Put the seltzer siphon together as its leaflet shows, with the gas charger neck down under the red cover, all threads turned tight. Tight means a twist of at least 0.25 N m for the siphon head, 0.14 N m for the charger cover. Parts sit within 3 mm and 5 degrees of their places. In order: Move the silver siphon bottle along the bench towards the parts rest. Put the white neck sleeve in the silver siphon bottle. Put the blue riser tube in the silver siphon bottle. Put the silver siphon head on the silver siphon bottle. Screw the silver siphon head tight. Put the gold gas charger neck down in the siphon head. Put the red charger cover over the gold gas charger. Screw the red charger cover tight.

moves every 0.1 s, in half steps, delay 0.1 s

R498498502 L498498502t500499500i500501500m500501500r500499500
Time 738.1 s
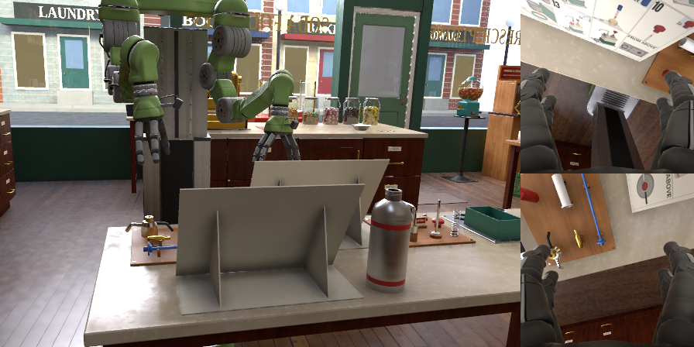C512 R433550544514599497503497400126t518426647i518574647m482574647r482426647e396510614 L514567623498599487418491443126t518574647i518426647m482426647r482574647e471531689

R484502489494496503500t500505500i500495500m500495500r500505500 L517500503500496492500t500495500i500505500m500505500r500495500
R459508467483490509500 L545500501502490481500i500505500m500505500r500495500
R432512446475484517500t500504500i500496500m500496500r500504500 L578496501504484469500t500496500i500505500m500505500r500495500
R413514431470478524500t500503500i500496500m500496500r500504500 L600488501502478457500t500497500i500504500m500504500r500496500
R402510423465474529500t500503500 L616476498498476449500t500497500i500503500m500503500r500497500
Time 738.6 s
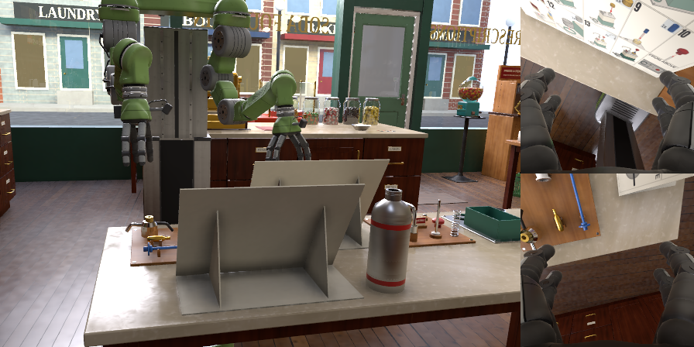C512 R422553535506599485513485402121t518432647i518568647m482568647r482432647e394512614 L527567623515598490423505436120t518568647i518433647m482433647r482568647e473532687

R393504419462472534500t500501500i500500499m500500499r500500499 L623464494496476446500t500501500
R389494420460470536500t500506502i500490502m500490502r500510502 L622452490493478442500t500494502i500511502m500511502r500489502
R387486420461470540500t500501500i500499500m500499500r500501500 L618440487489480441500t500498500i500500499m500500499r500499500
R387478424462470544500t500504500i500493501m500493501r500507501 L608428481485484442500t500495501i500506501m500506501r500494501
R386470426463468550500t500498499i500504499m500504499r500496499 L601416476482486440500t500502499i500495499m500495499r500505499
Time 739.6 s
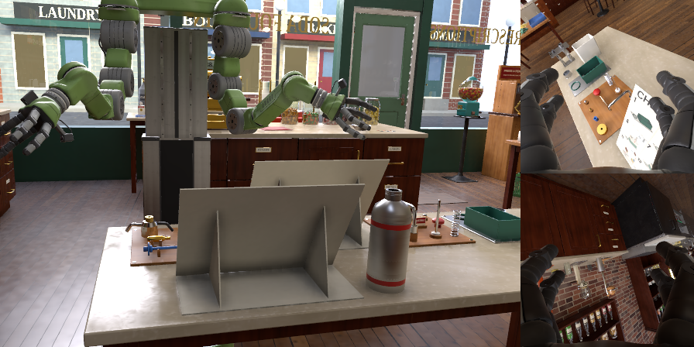C512 R363538492466551421585481451114t518435647i518565647m482565647r482435647e378524616 L584528610592536483470536411114t518565647i518435647m482435647r482565647e482539675

R417416473464466586500 L526386436472520448500
R435418488465468590500 L511390429472528450500
R454422503465468592500e465514531 L495394422473534454500e509506492
R472438516471474579500 L484412430476534462500e517504482
R488458521477482559500e487504515 L480438447484528472500e512500488
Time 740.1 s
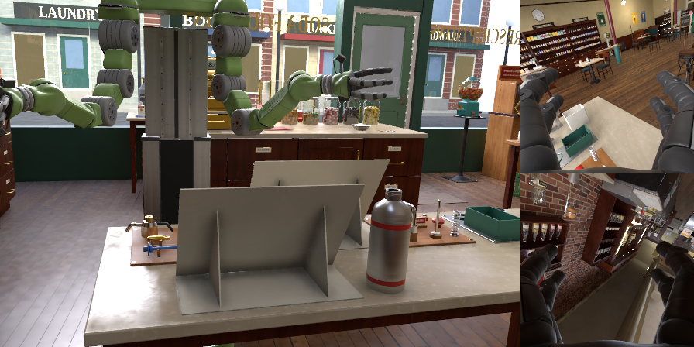C512 R345516487475498403587543476114t518435647i518565647m482565647r482435647e369530623 L588498590591488460464527411114t518565647i518435647m482435647r482565647e487540669

R494470520481488547500 L480458459490524482500
R494472520482488544500 L478460461491524483500
R496474523486488541500 L478462461491524483500
R505480527486488541500e488484512 L474468460493524485500
R510488529485490540500e490514510 L470476461498526488500e505502493
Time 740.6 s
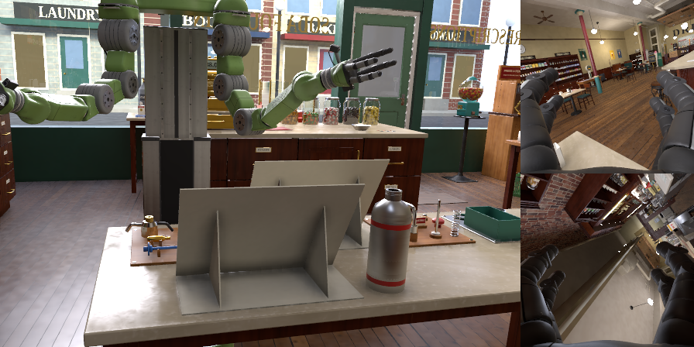C512 R345507492492476403564573476114t518435647i518565647m482565647r482435647e365521628 L582486577577469444450526418114t518565647i518435647m482435647r482565647e490539667

R509492527487490539500 L468478459498526488500
R509488527485490540500 L468476459498526488500
R509492527487490537500 L473482465498524490500
R507498525489492529500 L479488476498518492500
R507500523492494520500 L479492484501516496500
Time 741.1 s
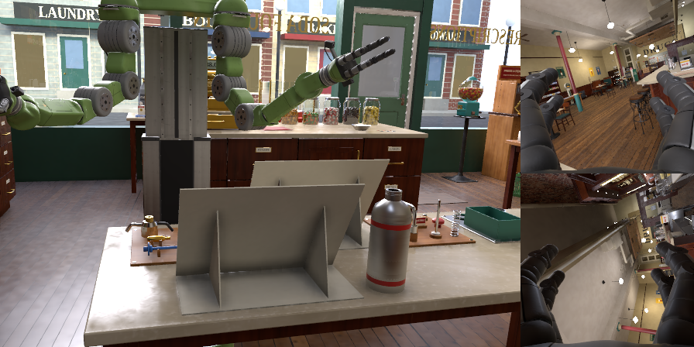C512 R348505499511465407537588471114t518435647i518565647m482565647r482435647e362523632 L574480566560461430436529429114t518565647i518435647m482435647r482565647e491534665

R506500521493496518500 L475492488501516496500
R508500519493496518500 L475494487501516496500
R509502517493496518500 L480496481502514498500
R509504517494496520500 L482496481502514498500
R507502517494494520500 L482496483501514496500
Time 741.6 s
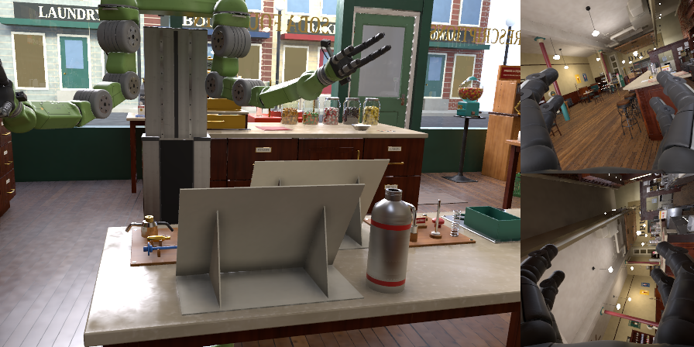C512 R351506504521462410522592467114t518435647i518565647m482565647r482435647e361525634 L568479561549460423428532438114t518565647i518435647m482435647r482565647e488513669

R508502519493494518500 L483496485501514496500
R506500521491496518500 L481494485501514496500
R510506529490494524500 L474498483504518497500e507488493
R523522555481488549500 L448510463511534496500e510490490
R534540583471480571500e486518521 L422522444519550494500e517486480
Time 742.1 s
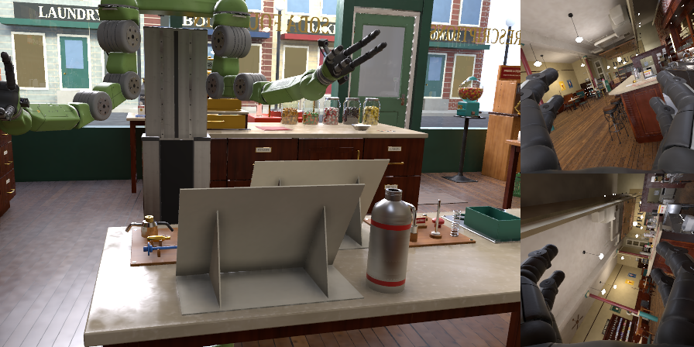C512 R354508510534462414504592460114t518435647i518565647m482565647r482435647e360527636 L561479555535461415421536451114t518565647i518435647m482435647r482565647e489508668

R538560601467476580500e485514525 L407544441530560498500e522488477
R537572605467474580500e487516525 L405564449539562501500
R531582608466472576500e492510510 L410586467549558503500e526502475
R525586607467472572500e489496504 L420598485558554505500e526516475
R517590607470470565500e491490506 L436612506566546505500e526510475
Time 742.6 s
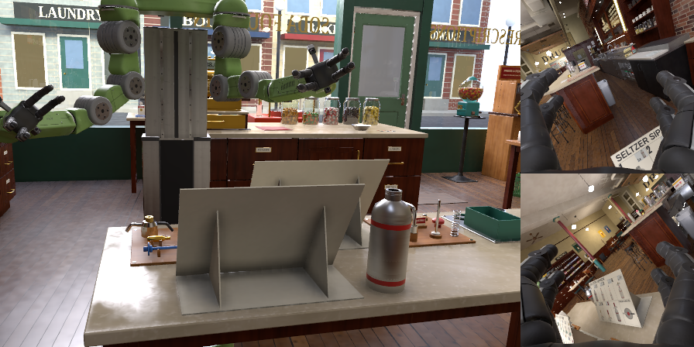C512 R364527537573478435458560432114t518435647i518565647m482565647r482435647e357531643 L536497542486492401410542510114t518565647i518435647m482435647r482565647e494506663

R510590604471470561500 L450612524570540505500e526486475
R503592601472470556500 L467612541572530504500e524482477
R499588598475470552500 L482604552572522502500e522484477
R494580587480472545500 L495590558565514500500e521488480
R492566573483474538500 L505570556555510498500e517488480
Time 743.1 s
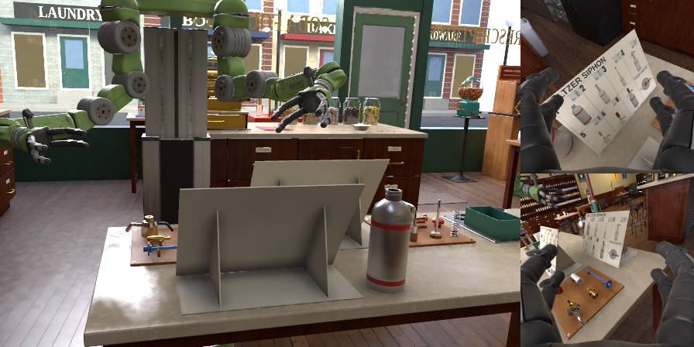C512 R367552564590509458457517411114t518435647i518565647m482565647r482435647e357532650 L525528551459549423417516554114t518565647i518435647m482435647r482565647e499506657

R491554559485478529500e496500501 L508552549544506496500e515492483
R491542547490482522500 L510536539534504495500e510492488
R493524528494488513500 L505518526520502498500
R496508511 L502504510
hold
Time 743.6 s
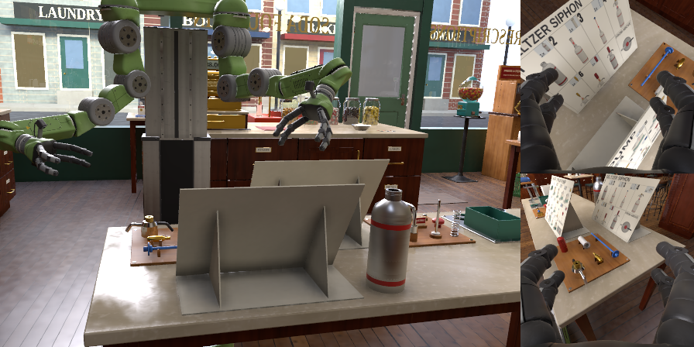C512 R365564577592524470469500405114t518435647i518565647m482565647r482435647e357533653 L527540561458570442419500559114t518565647i518435647m482435647r482565647e502504655

R500498502
hold
hold
L499498504
R499498504
hold
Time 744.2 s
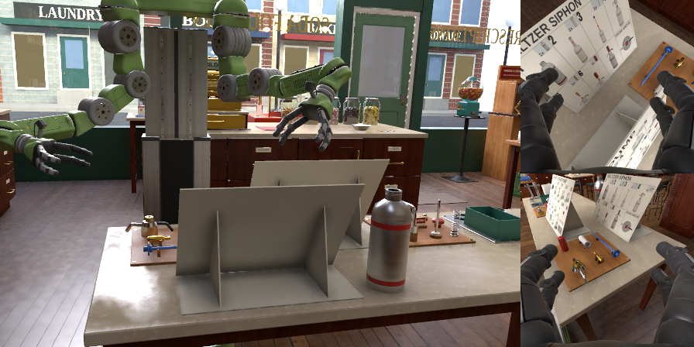C512 R365564577592524470469500405114t518435647i518565647m482565647r482435647e356533652 L527540561458570443419500559114t518565647i518435647m482435647r482565647e502504655

L498498502
R500498502
hold
B501502500
B503508498
B505518496
B509528494
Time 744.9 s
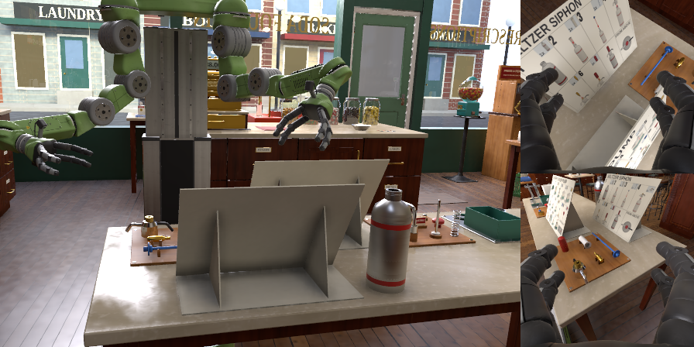C512 R365564577592524470469500405114t518435647i518565647m482565647r482435647e358533652 L527539561458570443419500559114t518565647i518435647m482435647r482565647e504504654

B512537492
B515545491
B516551490
B518556488
B520560487
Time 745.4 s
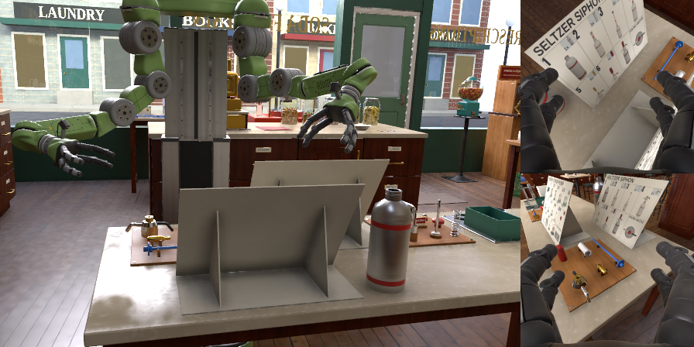C512 R384564576591524467466500406114t518435647i518565647m482565647r482435647e378533652 L546540555456570444421500562114t518565647i518435647m482435647r482565647e524504649

B521562487
B520562487
B520560487
B519558488
B517553489
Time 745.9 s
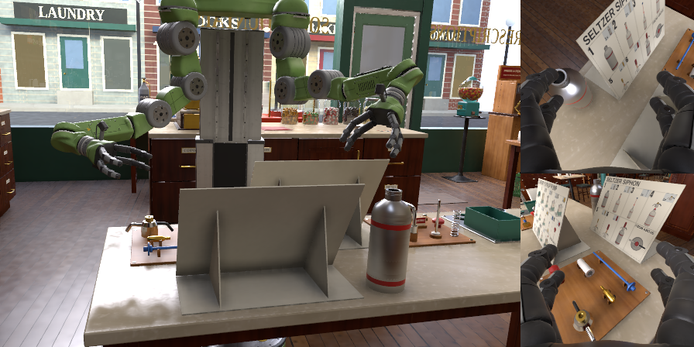C512 R412564573590524462461500408114t518435647i518565647m482565647r482435647e410533650 L573540545453570446424500566114t518565647i518435647m482435647r482565647e556504640

B515547490
B513539491
B510531493
B507521496
B503511498
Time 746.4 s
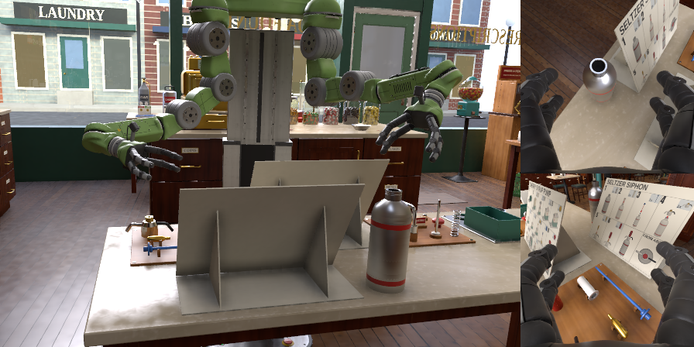C512 R433564571588524459458500409114t518435647i518565647m482565647r482435647e433533647 L593540536451570448427500568114t518565647i518435647m482435647r482565647e578504632

hold
hold
hold
hold
hold
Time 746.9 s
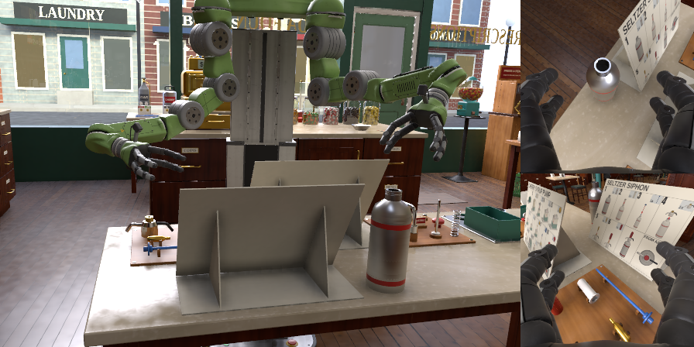C512 R434564571588524459458500409114t518435647i518565647m482565647r482435647e436533647 L593539536451570448427500569114t518565647i518435647m482435647r482565647e581504631

hold
hold
hold
hold
L496520499
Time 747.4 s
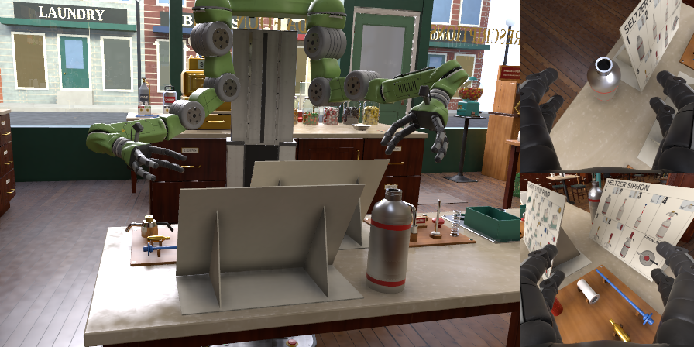C512 R435564570588524459458500409114t518435647i518565647m482565647r482435647e436533647 L594540536451570448427500568114t518565647i518435647m482435647r482565647e581504631

L495544493
L494560489
L493566487
L491568487
L491566487500500498500
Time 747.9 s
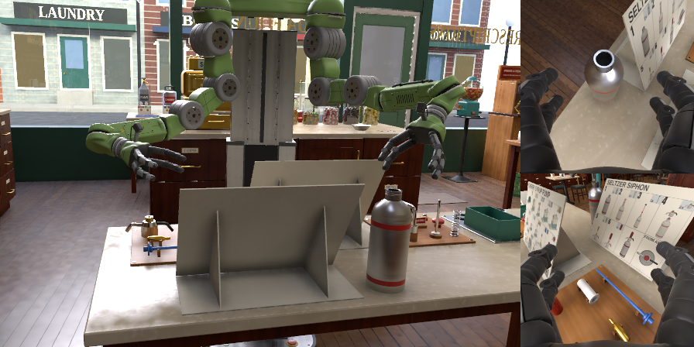C512 R435564571588524459458500409114t518435647i518565647m482565647r482435647e436533647 L593552533451570449427499569114t518565647i518435647m482435647r482565647e581508630

L489566488
L489566488
L487558484
L482550481
L480542479
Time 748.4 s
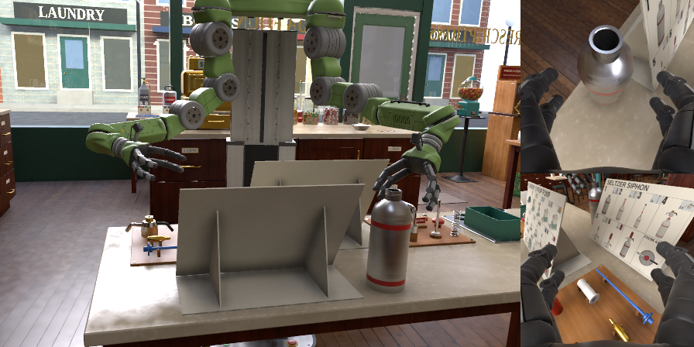C512 R435564571588524459458500409114t518435647i518565647m482565647r482435647e436533647 L590570529451571449428500569114t518565647i518435647m482435647r482565647e581514626

L477536478
L475534476
L475532476
L478528480
Re500498498 L485522485e495510485
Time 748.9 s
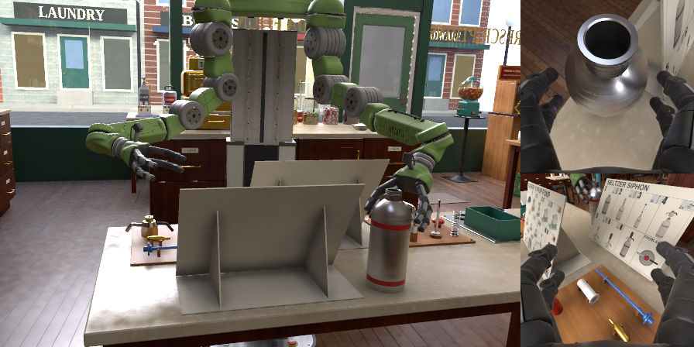C512 R435564571588524459458500409114t518435647i518565647m482565647r482435647e436533647 L584580522451571449428500569114t518565647i518435647m482435647r482565647e580516620

L490512492e497508493
Le498504498
hold
hold
hold
